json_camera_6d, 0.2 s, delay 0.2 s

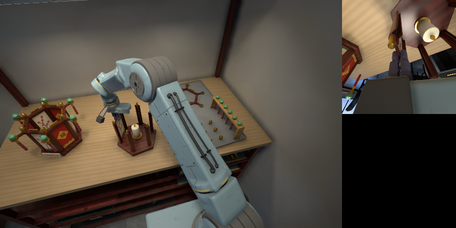R -261 18 792, 0 69 72, 100 6 -6, 4. Base. Camera 747, 0 -69 -72
{"arm": {"position": [-0.261, 0.018, 0.792], "rotation": [0.090, -0.721, 0.687, 0.996, 0.064, -0.063], "gripper": 0.004}, "base": [0.000, 0.000, 0.000]}

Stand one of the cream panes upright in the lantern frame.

{"arm": {"position": [-0.261, 0.018, 0.792], "rotation": [0.089, -0.720, 0.688, 0.996, 0.064, -0.062], "gripper": 0.014}, "base": [0.000, 0.000, 0.000]}
